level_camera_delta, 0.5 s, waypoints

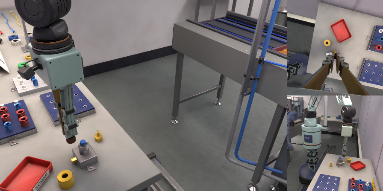R -204 464 555, 0 100 0, -62 0 79, 7. Camera 601, 0 54 84, 100 -1 0

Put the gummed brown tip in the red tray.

R393515436500454501493
